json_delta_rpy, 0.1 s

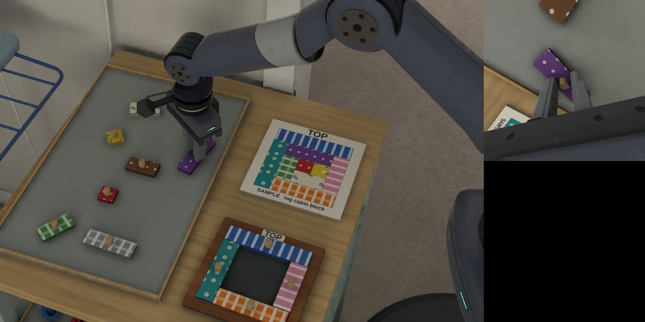R 597 -255 29, 1 0 -100, 56 -83 0, 20. Base. Camera 542 641 1060, -2 -64 -77, -100 2 1

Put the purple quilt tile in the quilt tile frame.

{"arm": {"position": {"x": -1.0, "y": -0.2, "z": 0.1}, "grip": 0.00}}
